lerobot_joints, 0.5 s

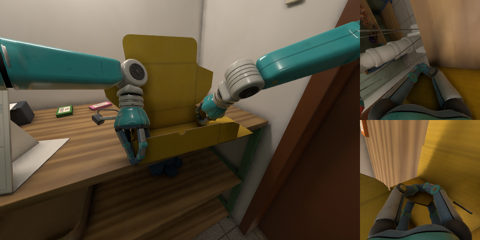R joints 67 58 -87 110 -148 53 118, 539 -220 892, 64 11 -76, -69 51 -51, 3, tips 0 -7 121, 6 0 122, 0 10 123, -7 0 122. L joints 75 7 -73 48 99 -102 -92, 410 25 875, -53 7 -84, 72 56 -41, 10, tips 0 7 126, 3 0 127, 0 -16 121, -24 0 125. Torso joints 480. Base. Head -16 28. Camera 163 -25 1102, 85 -24 -47, -27 -96 0
{"right_j1.pos": 67.1, "right_j2.pos": 57.7, "right_j3.pos": -86.5, "right_j4.pos": 109.6, "right_j5.pos": -148.2, "right_j6.pos": 53.5, "right_j7.pos": 118.5, "right_grip.pos": 2, "right_thumb_x.pos": 0.0, "right_thumb_y.pos": -6.8, "right_thumb_z.pos": 121.5, "right_index_x.pos": 5.6, "right_index_y.pos": 0.0, "right_index_z.pos": 122.3, "right_middle_x.pos": 0.0, "right_middle_y.pos": 9.6, "right_middle_z.pos": 122.8, "right_ring_x.pos": -7.0, "right_ring_y.pos": 0.0, "right_ring_z.pos": 122.5, "left_j1.pos": 74.8, "left_j2.pos": 7.5, "left_j3.pos": -73.0, "left_j4.pos": 48.0, "left_j5.pos": 98.8, "left_j6.pos": -101.8, "left_j7.pos": -92.4, "left_grip.pos": 8, "left_thumb_x.pos": 0.0, "left_thumb_y.pos": 6.8, "left_thumb_z.pos": 126.2, "left_index_x.pos": 2.8, "left_index_y.pos": 0.0, "left_index_z.pos": 126.6, "left_middle_x.pos": 0.0, "left_middle_y.pos": -16.3, "left_middle_z.pos": 120.7, "left_ring_x.pos": -24.4, "left_ring_y.pos": 0.0, "left_ring_z.pos": 125.2, "t1.pos": 480.0, "forward.pos": 0.0, "left.pos": 0.0, "turn_left.pos": 0.0, "pan.pos": -15.8, "tilt.pos": 27.8}

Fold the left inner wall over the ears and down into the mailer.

{"right_j1.pos": 67.1, "right_j2.pos": 57.5, "right_j3.pos": -86.7, "right_j4.pos": 109.3, "right_j5.pos": -148.1, "right_j6.pos": 53.4, "right_j7.pos": 118.2, "right_grip.pos": 0, "right_thumb_x.pos": 0.0, "right_thumb_y.pos": 13.4, "right_thumb_z.pos": 107.3, "right_index_x.pos": -23.4, "right_index_y.pos": -1.0, "right_index_z.pos": 97.3, "right_middle_x.pos": 0.0, "right_middle_y.pos": -19.3, "right_middle_z.pos": 100.7, "right_ring_x.pos": 25.9, "right_ring_y.pos": -1.0, "right_ring_z.pos": 93.5, "left_j1.pos": 74.3, "left_j2.pos": 9.6, "left_j3.pos": -72.4, "left_j4.pos": 53.5, "left_j5.pos": 99.6, "left_j6.pos": -103.1, "left_j7.pos": -88.9, "left_grip.pos": 0, "left_thumb_x.pos": 0.0, "left_thumb_y.pos": -23.6, "left_thumb_z.pos": 103.5, "left_index_x.pos": -36.3, "left_index_y.pos": 0.0, "left_index_z.pos": 93.9, "left_middle_x.pos": 0.0, "left_middle_y.pos": 8.7, "left_middle_z.pos": 104.7, "left_ring_x.pos": 15.2, "left_ring_y.pos": 0.0, "left_ring_z.pos": 100.4, "t1.pos": 479.9, "forward.pos": -0.1, "left.pos": 0.0, "turn_left.pos": 0.0, "pan.pos": -15.8, "tilt.pos": 27.8}
